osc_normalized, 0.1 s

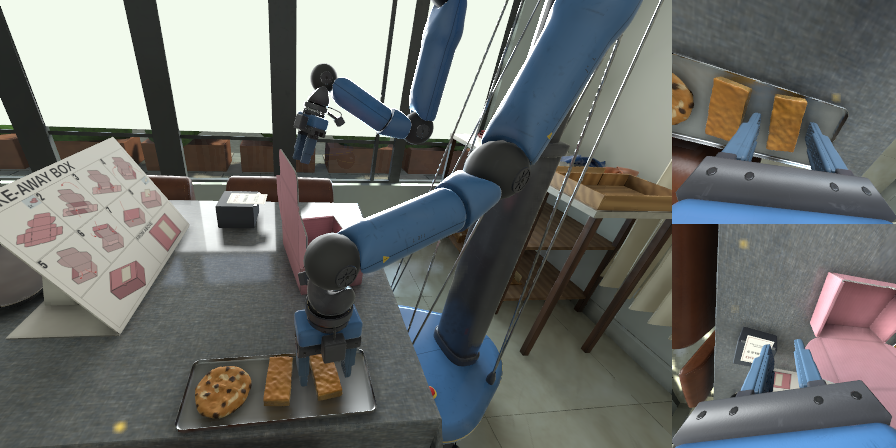R 452 -233 218, 29 12 -95, -37 93 0, 30. L 520 326 26, 0 0 -100, -100 3 0, 63. Base. Camera 626 643 489, -28 -83 -48, -96 28 7

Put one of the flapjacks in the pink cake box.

[0.000, 0.000, 0.000, 0.000, 0.000, 0.000, 0.35, 0.000, 0.000, 0.000, 0.000, 0.000, 0.000, 0.21, 0.000, 0.000, 0.000]
